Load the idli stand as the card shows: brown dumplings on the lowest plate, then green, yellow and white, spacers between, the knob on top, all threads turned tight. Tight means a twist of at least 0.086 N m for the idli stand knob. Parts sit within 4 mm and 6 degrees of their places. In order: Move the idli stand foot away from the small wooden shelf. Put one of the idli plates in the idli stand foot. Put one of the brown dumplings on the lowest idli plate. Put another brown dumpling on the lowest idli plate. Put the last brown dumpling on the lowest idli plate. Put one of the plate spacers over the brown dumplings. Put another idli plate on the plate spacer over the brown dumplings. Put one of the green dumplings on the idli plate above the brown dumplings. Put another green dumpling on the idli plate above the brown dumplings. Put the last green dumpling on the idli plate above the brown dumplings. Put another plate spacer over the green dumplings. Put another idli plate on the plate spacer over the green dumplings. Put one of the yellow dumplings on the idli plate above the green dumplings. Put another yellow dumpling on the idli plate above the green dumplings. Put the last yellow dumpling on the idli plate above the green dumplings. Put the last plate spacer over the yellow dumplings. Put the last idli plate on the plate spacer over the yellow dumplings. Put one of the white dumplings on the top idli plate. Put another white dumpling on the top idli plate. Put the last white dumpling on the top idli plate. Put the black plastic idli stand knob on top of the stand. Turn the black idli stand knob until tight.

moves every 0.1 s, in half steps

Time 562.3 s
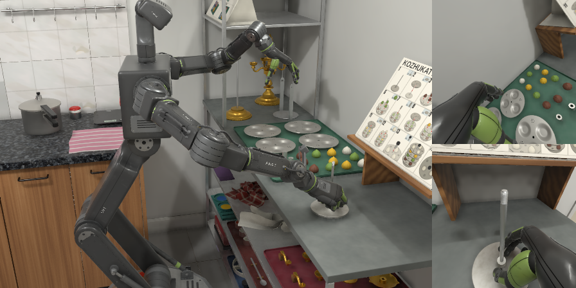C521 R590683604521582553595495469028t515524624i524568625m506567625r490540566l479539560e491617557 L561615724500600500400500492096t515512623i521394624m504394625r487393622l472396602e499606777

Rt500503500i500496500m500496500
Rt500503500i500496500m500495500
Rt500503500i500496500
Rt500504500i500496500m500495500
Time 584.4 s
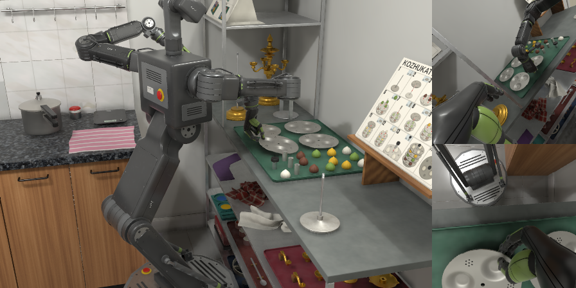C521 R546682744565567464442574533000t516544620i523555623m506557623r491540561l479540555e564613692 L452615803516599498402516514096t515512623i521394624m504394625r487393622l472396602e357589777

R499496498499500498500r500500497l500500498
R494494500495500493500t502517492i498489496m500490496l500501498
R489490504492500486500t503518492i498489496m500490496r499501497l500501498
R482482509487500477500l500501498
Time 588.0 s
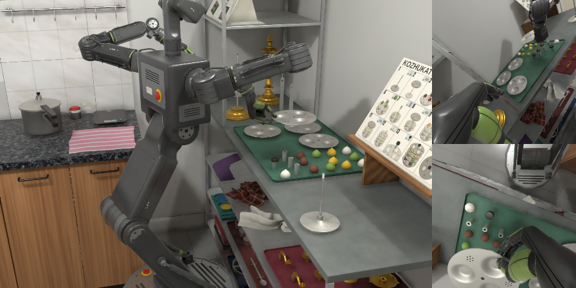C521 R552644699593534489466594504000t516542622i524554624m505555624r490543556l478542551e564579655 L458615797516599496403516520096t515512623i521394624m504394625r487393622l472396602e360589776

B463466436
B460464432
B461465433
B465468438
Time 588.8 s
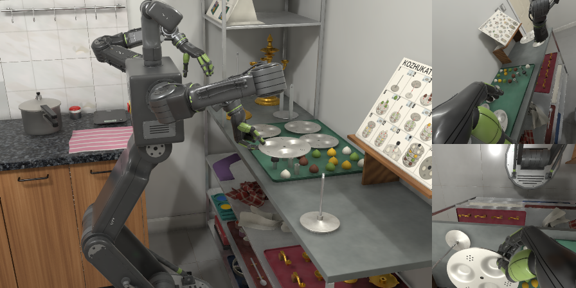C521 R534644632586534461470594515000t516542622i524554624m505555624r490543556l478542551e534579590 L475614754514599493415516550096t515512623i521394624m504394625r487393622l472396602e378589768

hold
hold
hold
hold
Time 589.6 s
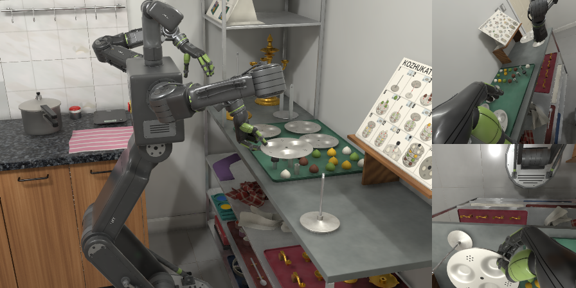C521 R537644631584534458469594515000t517542622i524554624m505555624r490543556l478542551e533579586 L476615756514599492415516550096t515512623i521394624m504394625r487393622l472396602e378589767

R551496444500520500500
R559494432500524500500
R564494426500526500500
R564494426499526498500t502523488i497488495m500490496
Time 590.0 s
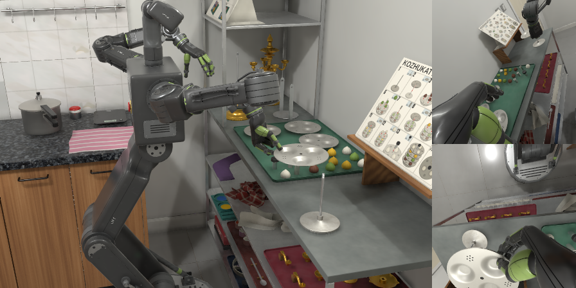C521 R549643617576535445472594521000t517542622i524554624m505555624r490543556l478542551e528581571 L476615756514599492415516550096t515512623i521394624m504394625r487393622l472396602e378589767

R564494426499526498500
R561492431500524500500
R553494439500522500500e479504467
R540496454500516500500e487500484
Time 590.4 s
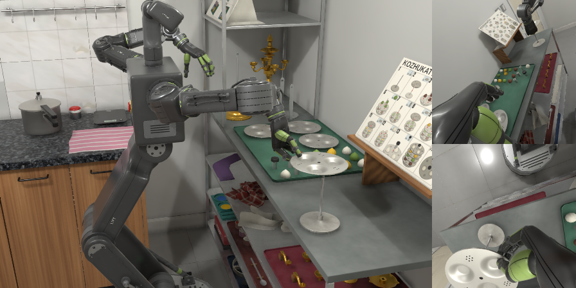C521 R562642601564536432475593526000t516542622i524554624m505555624r490543556l478542551e522584561 L476615756514599492415516550096t515512623i521394624m504394625r487393622l472396602e378589767

R527496470499510498500
R511496485
hold
hold
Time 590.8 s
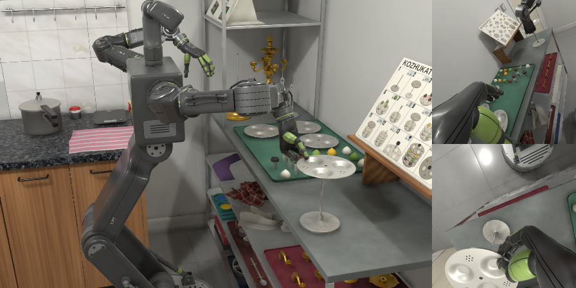C521 R565642597561536429477593527000t516542622i524554624m505555624r490543556l478542551e521584559 L476615756514599492415516550096t515512623i521394624m504394625r487393622l472396602e378589767

R498498501
hold
R500498500498500501500
R494500502
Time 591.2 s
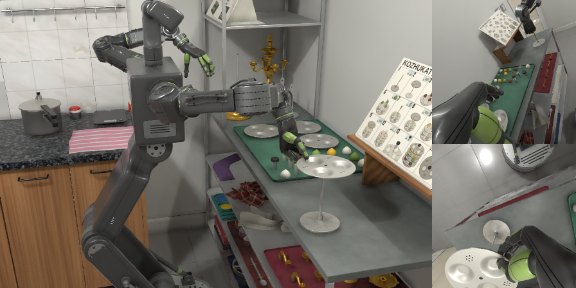C521 R565642597561535429477594527000t516542622i524554624m505555624r490543556l478542551e521584560 L476615756514599492415516550096t515512623i521394624m504394625r487393622l472396602e378589767

R488504507501498502500
R486510508
R491518504501498502500
R496520501
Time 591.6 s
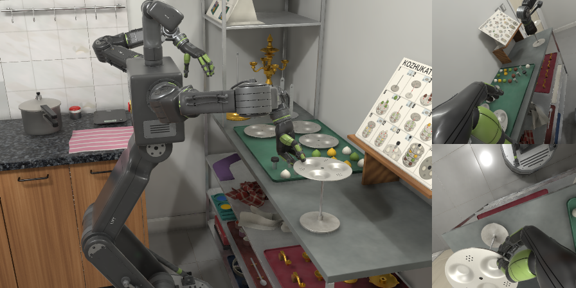C521 R563645599561537430475593527000t516542622i524554624m505555624r490543556l478542551e521585560 L476615756514599492415516550096t515512623i521394624m504394625r487393622l472396602e378589767

R499516498
R501510497
R501508497
R502506499
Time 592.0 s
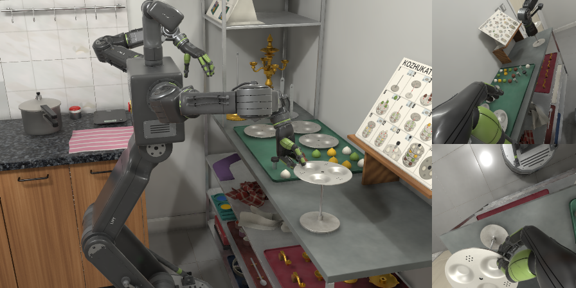C521 R564648599561537430475593527000t516542622i524554624m505555624r490543556l478542551e522586560 L476615756514599492415516550096t515512623i521394624m504394625r487393622l472396602e378589767

R503506497
R503506497
R503506497
R503504497
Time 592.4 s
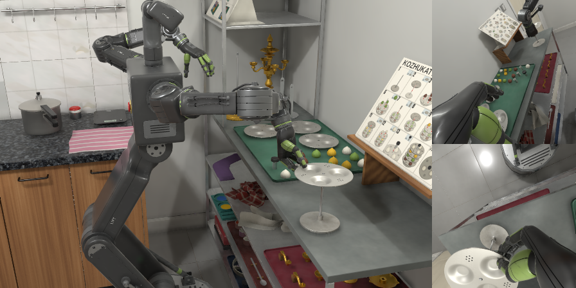C521 R564649598561537430475593527000t516542622i524554624m505554624r490543556l478542551e522587560 L476615756514599492415516550096t515512623i521394624m504394625r487393622l472396602e378589767

R503504497
hold
R498502501
R496502501
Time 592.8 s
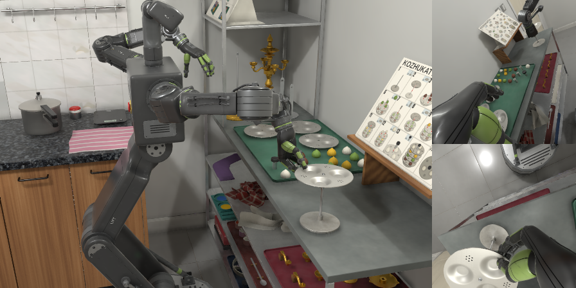C521 R565650598561537430475593527000t516542622i524554624m505554624r490543556l478542551e522587560 L476615756514599492415516550096t515512623i521394624m504394625r487393622l472396602e378589767

hold
hold
hold
hold
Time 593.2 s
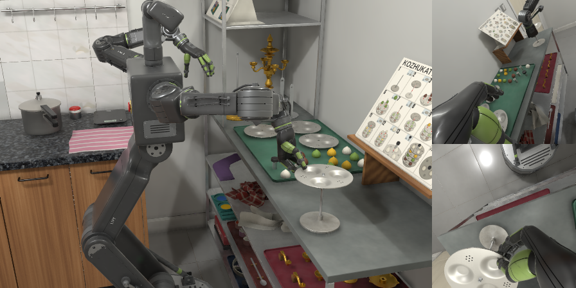C521 R564651598561537430475593527000t516542622i524554624m505554624r490543556l478542551e522587561 L476615756514599492415516550096t515512623i521394624m504394625r487393622l472396602e378589767

R497500499
R497506499
R497510499
R500506500
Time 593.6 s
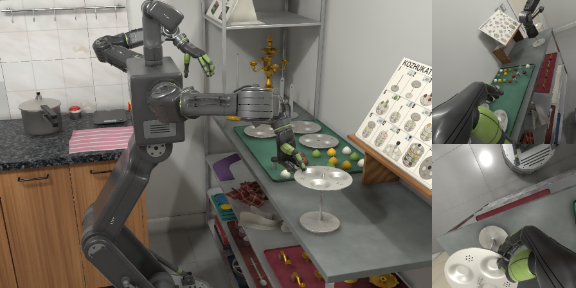C521 R564652598561537430475593527000t516542622i524553624m505554624r490543556l478542551e523588561 L476615756514599492415516550096t515512623i521394624m504394625r487393622l472396602e378589767

R500502500
hold
hold
R497514499
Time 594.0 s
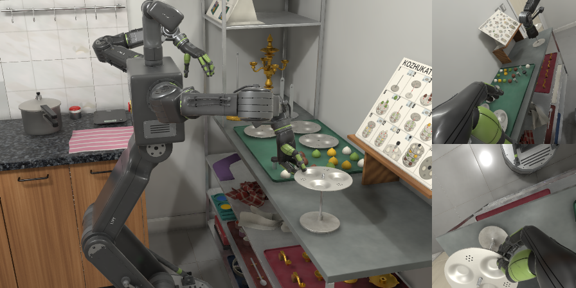C521 R564653598561537430475593527000t516542622i524553624m505554624r490543556l478542551e523588561 L476615756514599492415516550096t515512623i521394624m504394625r487393622l472396602e378589767

R497532499
R497550499e510514509
R497562499
R497568499501500502500
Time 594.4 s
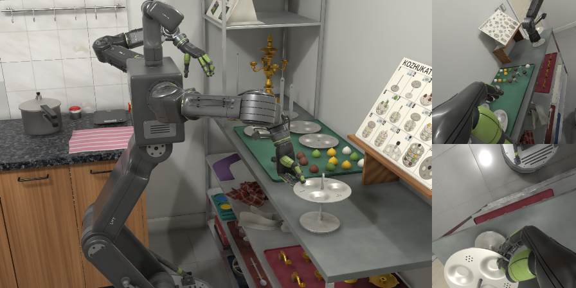C521 R564665598561537430475593527000t516542622i524554624m505554624r490543556l478542551e525592563 L476615756514599492415516550096t515512623i521394624m504394625r487393622l472396602e378589767

R497568499
R497564499
R497556499500498500500
R497542499
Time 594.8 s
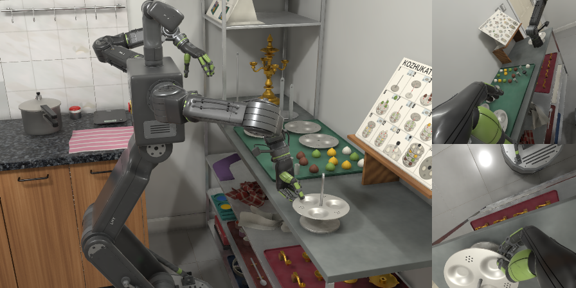C521 R564678598561538430473593527000t516542622i524554624m505554624r490543556l478542551e527599565 L476615756514599492415516550096t515512623i521394624m504394625r487393622l472396602e378589767

R497528499
R497516499503500503500
R498508501509500507500
R499506498516500513500t503524487m500491495
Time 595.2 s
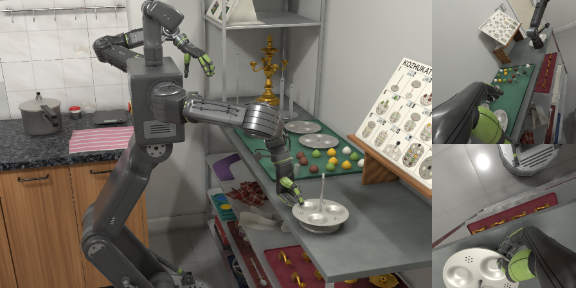C521 R564682598560543432470590531000t516542622i524553624m505554624r490543556l478542551e527601565 L476615756514599492415516550096t515512623i521394624m504394625r487393622l472396602e378589767

R499504498522500519500t502518491i497491496m500493496
R499502498521502520500t501506498i499497499m500498499
R499498498517502515500t500499500i500501500m500501500
R500498500509500507500t500497500i501503500m500504500
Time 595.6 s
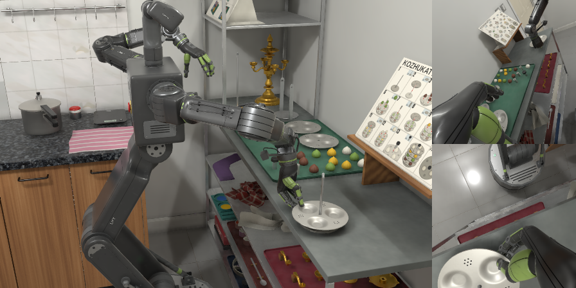C521 R564683598553558439460581542000t516541622i524554625m505555624r490543556l478542551e524601560 L476615756514599492415516550096t515512623i521394624m504394625r487393622l472396602e378589767

Rt500495500i501505500m500505500
Rt499491501i500508500m500508501r500499502l500498504
Rt499492502r500498506l500499503
Ri500504501m501504501r500499504l501498506
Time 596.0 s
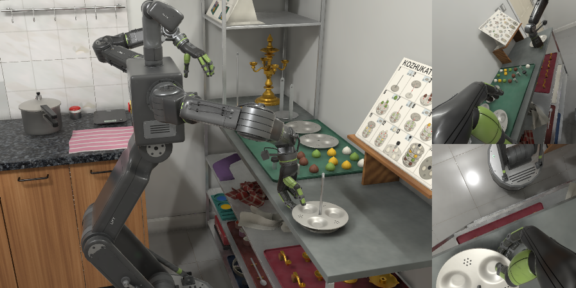C521 R564683598553559439459580543014t515534623i524562625m505562625r490541558l478540553e523601559 L476615756514599492415516550096t515512623i521394624m504394625r487393622l472396602e378589767

Rt500497501i500501501r500499503l501500503
R498498501r500500502l500500503
R489498511l500500502e505496507
R478496526r500500502e509494512
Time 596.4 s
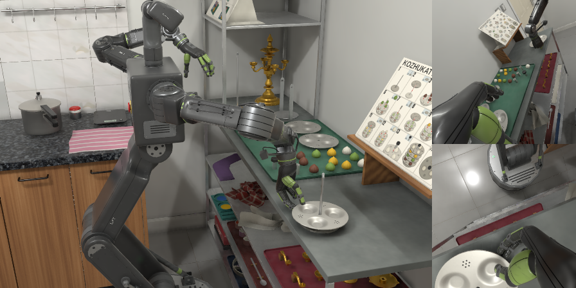C521 R563683600553559439459580543017t515531624i524563626m506563625r490541562l478540558e524600560 L476615756514599492415516550096t515512623i521394624m504394625r487393622l472396602e378589768

R471488535r500500502e514490518
R466480541t500494500i500506500m500506500r500500502l500500501e514490520
R472466549504504500500t500484500i500515500m500515500r500500502
R479456555507508502500
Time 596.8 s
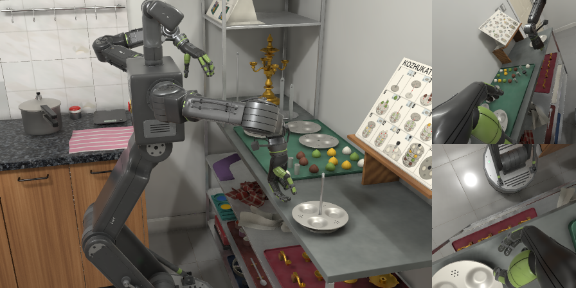C521 R556678610552561440460579546036t515522624i524572626m506573625r490541565l478540559e527598564 L476615756514599492415516550096t515512623i521394624m504394625r487393622l472396602e378589767

R494446562513516501500t500490500r500499501l501499501
R508448565520524501500
R515448567524528501500r500500501
R518448568524530501500
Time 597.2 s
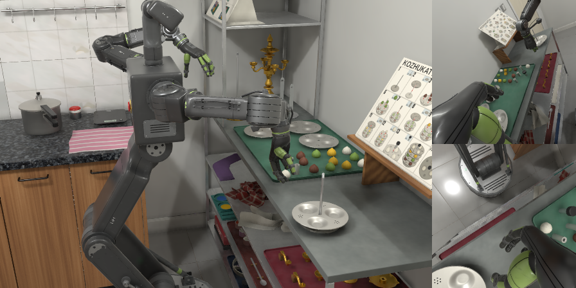C521 R557667624541570441469571563048t515515624i524578626m506578625r490540566l479539560e529595569 L476615756514599492415516550096t515512623i521394624m504394625r487393622l472396602e378589767

R520448567524530501500
R520448567524528501500e511480528
R518452568526528501500
R519456570526528501500
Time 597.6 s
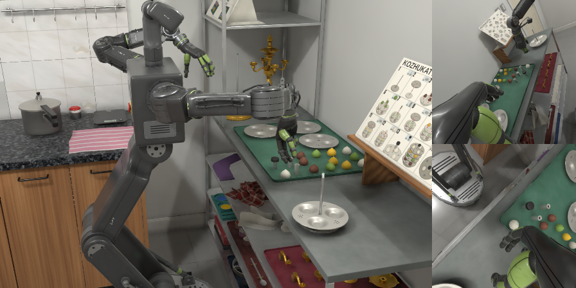C521 R561657639528581448483557580048t515515624i524578626m506578625r490540566l479539560e532592575 L476615756514599492415516550096t515512623i521394624m504394625r487393622l472396602e378590768

R522464573524528501500
R523476577524528501500
R524488583524528501500
R527496586524528501500e517508549
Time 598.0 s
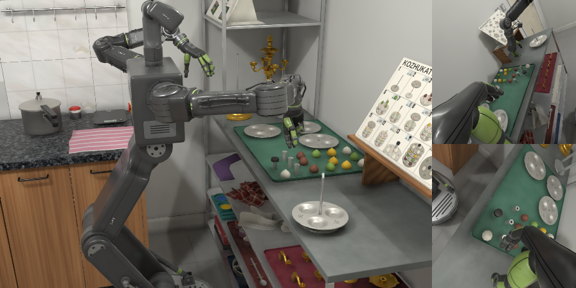C521 R566653658516589458500542591048t515515624i524578626m506578625r490540566l479539560e535592584 L476615756514599492415516550096t515512623i521394624m504394625r487393622l472396602e378590768

R525506582524528501500e515508550
R523512577523528500500
R522520573523528500500
R524522572525528499500
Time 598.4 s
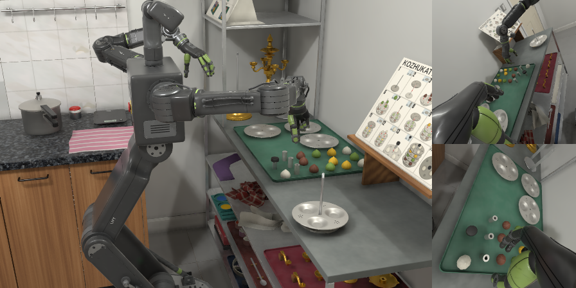C521 R571656675508596472520526594048t515515624i524578626m506578625r490540566l479539560e538595594 L476615756514599492415516550096t515512623i521394624m504394625r487393622l472396602e378589767

R524528572523528500500
R524534574523528500500
R524542579523530500500
R525546581525530499500e502536555
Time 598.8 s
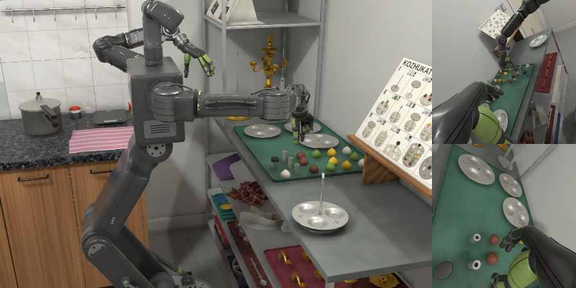C521 R576664693502599487540511591048t515515624i524578626m506578625r490540566l479539560e540603605 L476615756514599492415516550096t515512623i521394624m504394625r487393622l472396602e378589767

R526546578523526500500e497536559 Le500500500
R523544570521524498500
R519534555516518498500
R511530534510512498500
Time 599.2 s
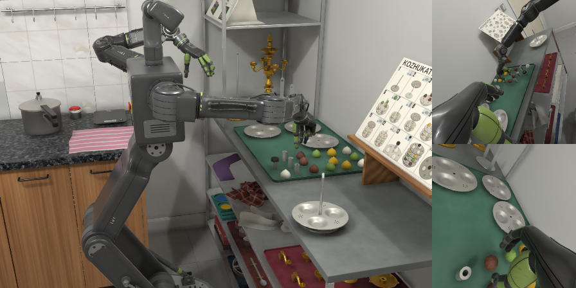C521 R581673708500600500554499584048t515515624i524578626m506578625r490540566l479539560e539610617 L476615756514599492415516550096t515512623i521394624m504394625r487393622l472396602e378589767

R506512515506506498500
hold
hold
hold
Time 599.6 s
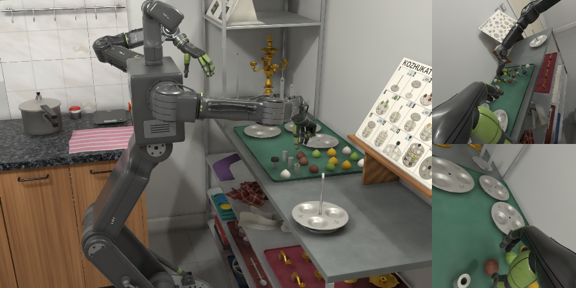C521 R581674709501600502555498583048t515515624i524578626m506578625r490540566l479539560e538612619 L476615756514599492415516550096t515512623i521394624m504394625r487393622l472396602e378589767

R498510494
R499522492502500499500
R498536490
R498542490
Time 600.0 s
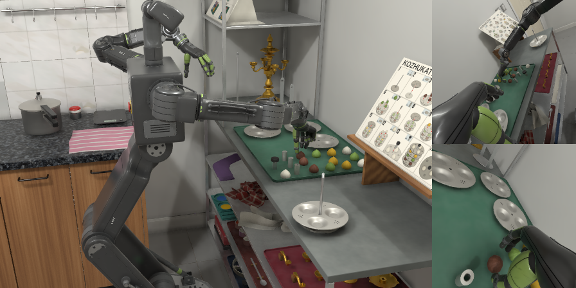C521 R582680708501600503555497583048t515515624i524578626m506578625r490540566l479539560e538615618 L476615756514599492415516550096t515512623i521394624m504394625r487393622l472396602e378589767

R496536495
R497526497t500505500i500494500m500495500
R497514499
R499506498t500505500i500494500m500495500
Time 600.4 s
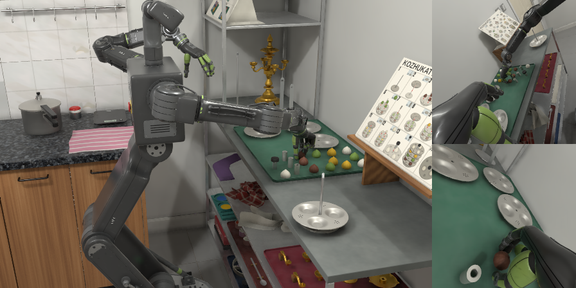C521 R581686708502600503555497583040t515519624i524573626m506574625r490540566l479539560e537619619 L476615756514599492415516550096t515512623i521394624m504394625r487393622l472396602e378589767

R499500498t500504500i500494500m500495500
R499500496t500504500i500494500m500495500
R499502496t500504500i500494500m500495500
Rt500504500i500494500m500495500
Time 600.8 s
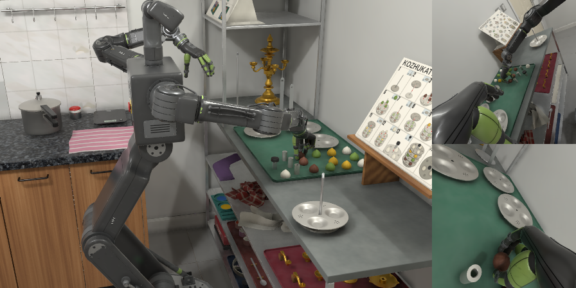C521 R581686708502600503555497583031t515522625i524566626m506569626r490540566l479539560e537619619 L476615756514599492415516550096t515512623i521394624m504394625r487393622l472396602e378589767

Rt500502500i499498500m500499500
Rt500506499i499497499m500498499r500500498l500500499
Rt501511497i499496498m500496498r500500497l500500497
Rt501512497i499495498l501500497
R499498498t501512497i499493498m500494498r500500497
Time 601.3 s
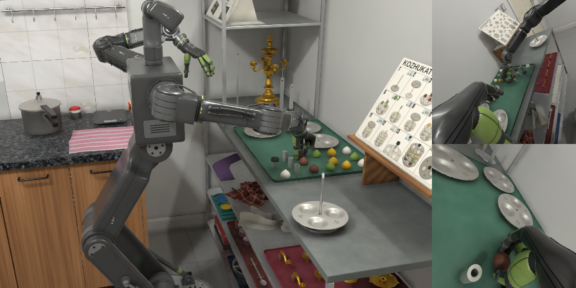C521 R581686708502600503555497583028t515524624i524566625m506568625r490540563l479539557e537619619 L476615756514599492415516550096t515512623i521394624m504394625r487393622l472396602e378589768

R499480498r500500497l501501497e504480500
R499458496e506472493
R498432479r500500497e510462470
R497420458500496500500r500500497l500500498e510454449
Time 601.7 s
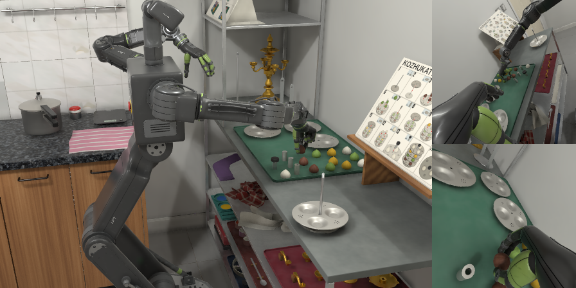C521 R581677705502600503555497583026t515525624i524565625m507567625r490540560l479540554e538614616 L476615756514599492415516550096t515512623i521394624m504394625r487393622l472396602e378589767

R496428429500492500500e509458424
R494442408500488500500t500510498r500501497l500500498e502466405
R491456394501486502500
R494450395501486502500
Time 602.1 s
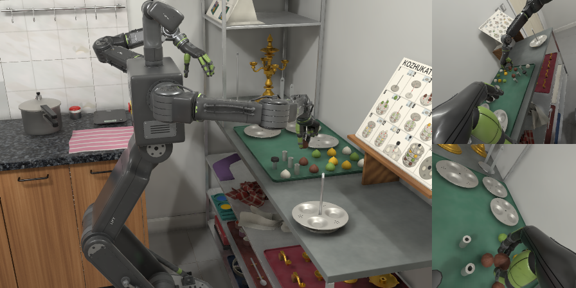C521 R580665686502600503548496588025t515526624i523564625m507567625r491541557l479540552e539607596 L476615756514599492415516550096t515512623i521394624m504394625r487393622l472396602e378590768

R494454395499486503500r499501499l500501499
R492454396498486501500
R492454396500486500500e467484410
R494456395501486502500t501510498r500502499l500501499e466482417
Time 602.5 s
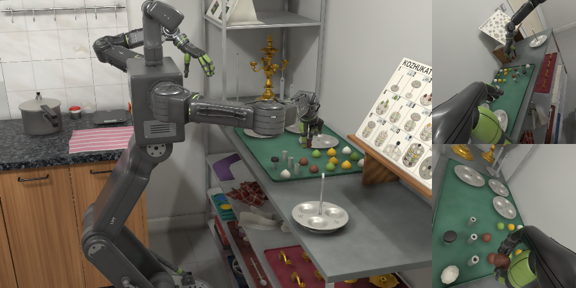C521 R579657667502600503540497592025t515526624i523564625m507567624r490542557l479541551e533603577 L476615756514599492415516550096t515512623i521394624m504394625r487393622l472396602e378589768

R495456393501486502500
R495458393501486502500
R495460393501486502500
R497466392498486501500
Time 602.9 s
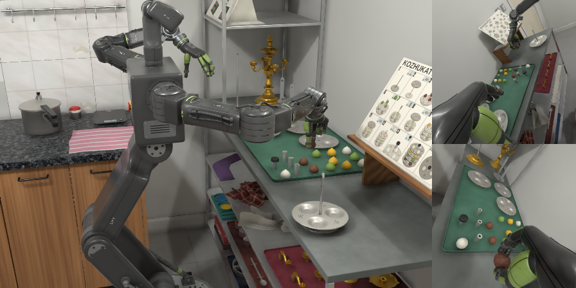C521 R578647642501600504529496595024t515526624i523564625m507567624r490543556l478542551e525602561 L476615756514599492415516550096t515512623i521394624m504394625r487393622l472396602e378590768

R500474389498484501500
R504482389499482503500e461500455
R506494388501482502500e467500465
R511504391500482500500e472502472
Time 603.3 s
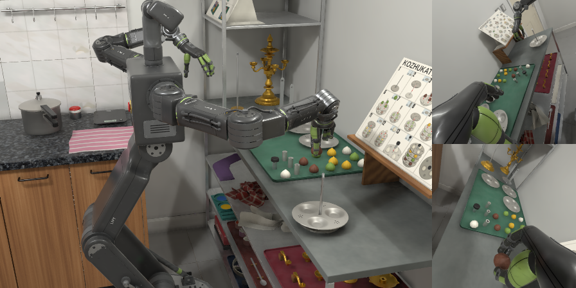C521 R579644618501600504517496598024t515526624i523564625m507567624r490543556l478542551e516602551 L476615756514599492415516550096t515512623i521394624m504394625r487393622l472396602e378589768

R515520394
R516534397
R521550404499502503500
R524560413
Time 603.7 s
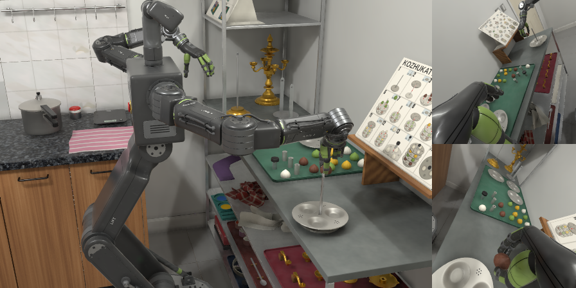C521 R583653596500600504515496599024t515526624i523564625m507567624r490543556l478542551e512605548 L476615756514599492415516550096t515512623i521394624m504394625r487393622l472396602e378589768

R526570428500504500500
R525570443
R520558458497502499500
R514538475
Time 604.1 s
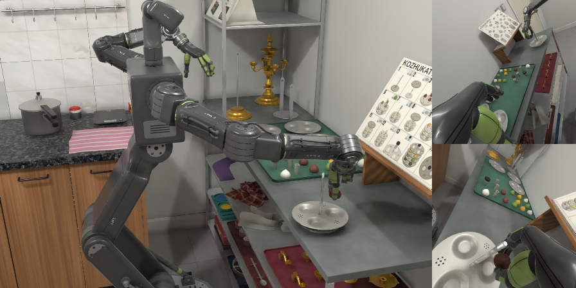C521 R588666586500600504517496599024t515526624i523564625m507567624r490543556l478542551e514610550 L476615756514599492415516550096t515512623i521394624m504394625r487393622l472396602e378589768

R506518489
hold
R498498501
hold
hold
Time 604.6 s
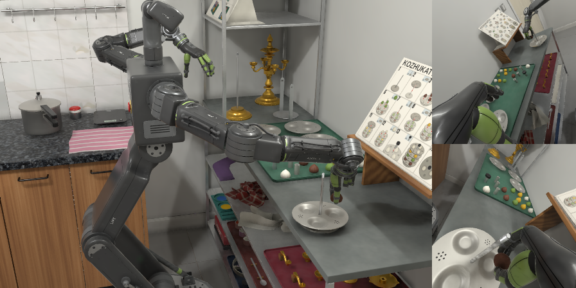C521 R588668584501600503517497599024t515526624i523564625m507567624r490543556l478542551e515611551 L476615756514599492415516550096t515512623i521394624m504394625r487393622l472396602e378589768

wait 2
R499498503
hold
Rt502509498i500494499m499495499
hold
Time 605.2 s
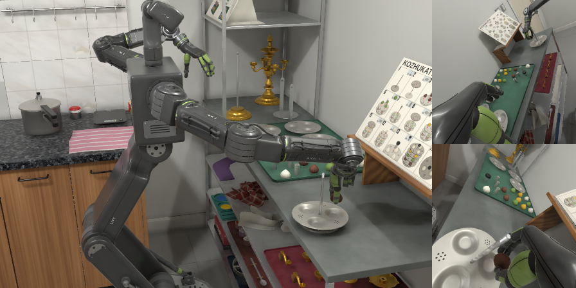C521 R588668584501600503517497599024t515526624i524564625m506566625r490543556l478542551e515611551 L476615756514599492415516550096t515512623i521394624m504394625r487393622l472396602e378589768

hold
R498510501e503498501
R496526501t501511498e501502502
R496540500
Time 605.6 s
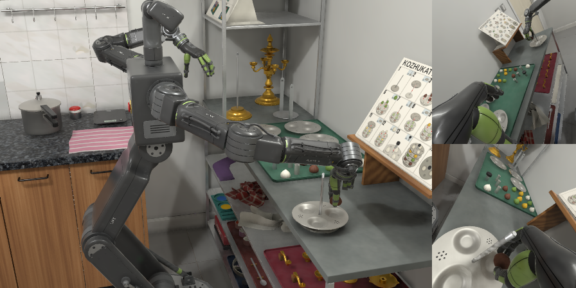C521 R588671585501600503517497599024t516526624i524563625m506566625r490543556l478542551e515612551 L476615756514599492415516550096t515512623i521394624m504394625r487393622l472396602e378589768

R496546500
R498540501
R498530501
R498514501
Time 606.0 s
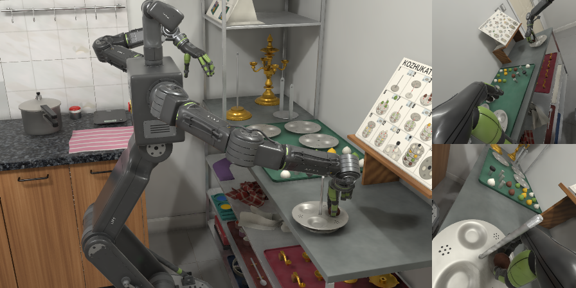C521 R588680585501600503517497599023t516527624i524563625m506566625r490543556l478542551e515615552 L476615756514599492415516550096t515512623i521394624m504394625r487393622l472396602e378589767

R498502501500502500500t500508499i499496499m500496499
Rt500502500i500498500m500499500
Rt500499500i500501500m500501500
Rt500497500i500503500m500503500
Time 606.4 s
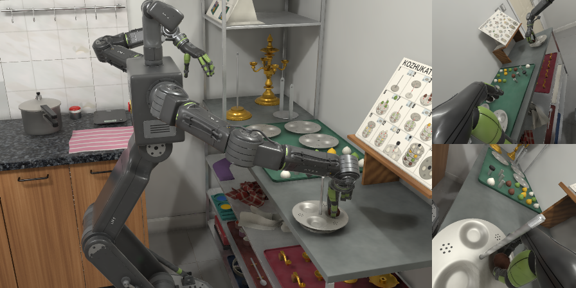C521 R588680585500600503518497598025t515526625i525564626m506567625r490543556l478542551e515615552 L476615756514599492415516550096t515512623i521394624m504394625r487393622l472396602e378589767

Rt500497500i500504500m500503500
Ri500503500
Ri500503500
hold
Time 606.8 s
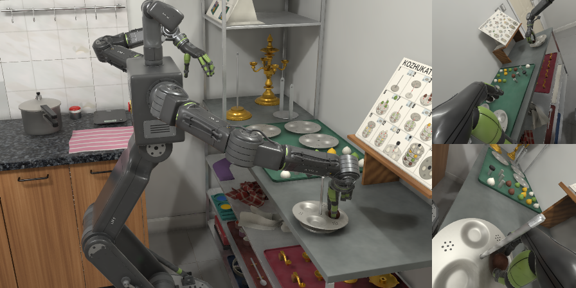C521 R588680585500600503518497598031t515523624i524567626m506570625r490543556l478542551e515615552 L476615756514599492415516550096t515512623i521394624m504394625r487393622l472396602e378589767

Rt501497500i500505500m500502500r500499501l500499501
R500496500t500497500r500499502
R500492500t500496500i500504500m500504500r500498506l501498505
R500488500r500499504l501499504
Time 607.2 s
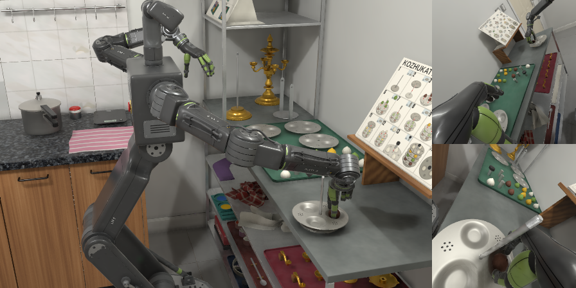C521 R588680585500600503518497598037t515520624i524573626m506573625r490541560l478540554e515615552 L476615756514599492415516550096t515512623i521394624m504394625r487393622l472396602e378589767

R500488500r500499506l501499506
R498492501t500499500i499501500r500499505
R498496501t500501500l500500504
Rm501500500l500500502
Rr500500501
